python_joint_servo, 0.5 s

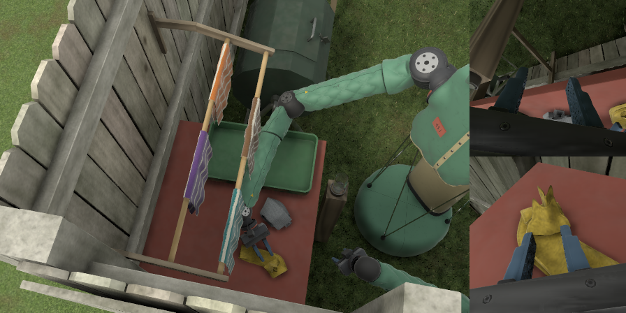R joints 63 28 -73 72 -56 56 -75, 907 18 41, -6 88 -48, 100 7 0, 32. L joints 25 38 -28 121 67 -93 -32, 650 155 54, 7 -48 -87, 99 15 0, 49. Torso joints 729. Base. Camera 1053 346 1820, -12 -40 -91, -89 45 -8
right.servo_j([1.095, 0.491, -1.274, 1.254, -0.974, 0.969, -1.307])
right.gripper.move(0.032)
left.servo_j([0.438, 0.657, -0.497, 2.103, 1.166, -1.616, -0.557])
left.gripper.move(0.049)
torso.move(0.729)
base.move(0.000, 0.000, 0.000)

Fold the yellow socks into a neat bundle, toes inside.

right.servo_j([1.224, 0.485, -1.364, 1.190, -1.028, 1.152, -1.319])
